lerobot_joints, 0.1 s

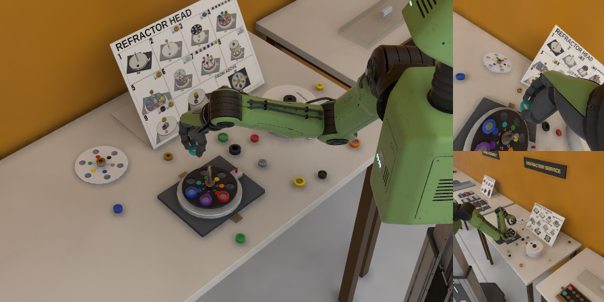R joints 4 32 116 -101 62, 450 -382 132, 0 0 -100, 52 -85 0, 21, tips 15 28 124, 24 64 126, 6 64 125, -11 43 55. Torso joints 827. Base. Camera 462 806 1286, -5 -71 -70, -100 6 1
{"j1.pos": 4.5, "j2.pos": 32.2, "j3.pos": 115.7, "j4.pos": -101.2, "j5.pos": 61.6, "grip.pos": 22, "thumb_x.pos": 14.9, "thumb_y.pos": 28.1, "thumb_z.pos": 124.4, "index_x.pos": 24.2, "index_y.pos": 64.2, "index_z.pos": 125.9, "middle_x.pos": 6.3, "middle_y.pos": 64.4, "middle_z.pos": 125.0, "ring_x.pos": -10.7, "ring_y.pos": 42.8, "ring_z.pos": 55.3, "t1.pos": 826.5, "forward.pos": 0.0, "left.pos": 0.0, "turn_left.pos": 0.0}

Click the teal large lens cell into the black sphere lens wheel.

{"j1.pos": 4.2, "j2.pos": 32.0, "j3.pos": 115.5, "j4.pos": -100.4, "j5.pos": 61.1, "grip.pos": 7, "thumb_x.pos": 16.8, "thumb_y.pos": 45.8, "thumb_z.pos": 119.4, "index_x.pos": 22.6, "index_y.pos": 53.8, "index_z.pos": 122.9, "middle_x.pos": 6.0, "middle_y.pos": 56.8, "middle_z.pos": 122.1, "ring_x.pos": -10.3, "ring_y.pos": 42.4, "ring_z.pos": 55.6, "t1.pos": 826.5, "forward.pos": 0.0, "left.pos": 0.0, "turn_left.pos": 0.0}
